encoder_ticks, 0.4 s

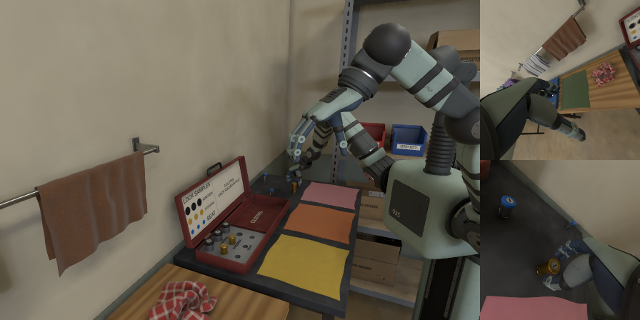R joints 149 26 -74 117 -28 10 -2, 254 -622 56, 0 1 -100, 51 -86 0, 43, tips 13 11 104, 20 67 105, 5 67 106, -8 34 55. L joints 158 1 23 39 73 -69 -61, 520 212 472, 0 0 -100, -100 0 0, 81, tips 13 10 103, 18 -89 104, 3 -89 105, -11 -90 102. Torso joints 599. Base. Camera 734 672 616, -14 -94 -30, -99 16 -2
3739,2348,1204,3381,1729,2163,2025,43,13,11,104,20,67,105,5,67,106,-8,34,55,3845,2064,2309,2497,2884,1265,1352,81,13,10,103,18,-89,104,3,-89,105,-11,-90,102,599,0,0,2048

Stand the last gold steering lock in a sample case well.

3732,2359,1213,3380,1732,2177,2024,43,13,11,104,20,67,105,5,67,105,-8,34,55,3845,2064,2309,2497,2884,1265,1352,81,13,10,103,18,-89,104,3,-89,105,-11,-90,102,599,0,0,2048
